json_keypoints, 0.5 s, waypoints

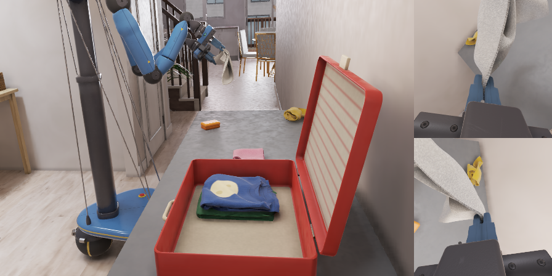R 563 -167 393, 74 -19 -64, 62 -17 77, 3. L 567 10 305, 67 -46 -58, -73 -30 -61, 6. Base. Camera 109 -2039 574, 18 93 -32, 98 -20 -4
{"right": {"points": [474.3, -144.1, 470.2, 556.0, -165.3, 384.1, 570.5, -169.3, 402.0]}, "left": {"points": [486.6, 65.9, 374.1, 557.7, 6.5, 296.8, 576.9, 14.3, 312.9]}, "base": [0.0, 0.0, 0.000]}

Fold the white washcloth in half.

{"right": {"points": [473.8, -170.9, 463.0, 559.1, -182.0, 378.7, 571.7, -183.7, 394.1]}, "left": {"points": [481.1, 39.4, 416.4, 561.6, 9.3, 331.9, 575.2, 12.5, 346.2]}}
